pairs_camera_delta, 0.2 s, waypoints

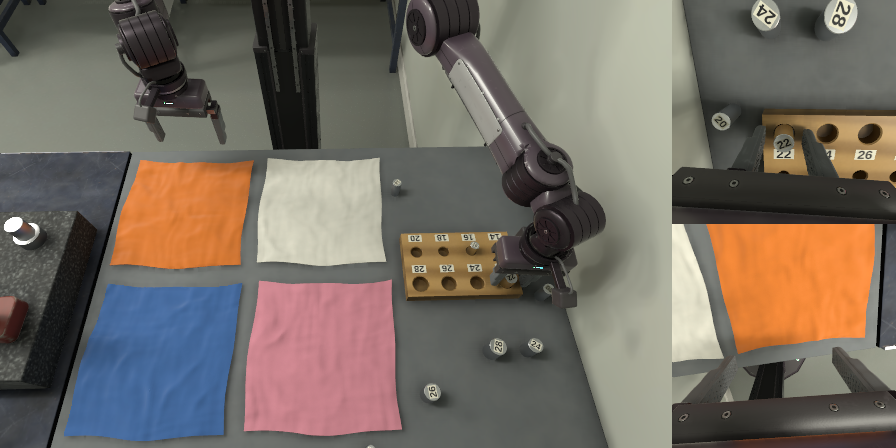R -279 -171 786, -1 49 87, -100 -5 2, 110. L 311 98 730, -1 49 87, -100 -5 2, 42. Base. Camera 1626, 1 -49 -87

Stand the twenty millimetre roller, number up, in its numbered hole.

R: rotation rx=-0.1 ry=+0.1 rz=+0.0 | L: position x=+0 y=-5 z=-10 rotation rx=+0.1 ry=-0.8 rz=-1.3 | base forward=+0 left=+0 turn_left=+0.0
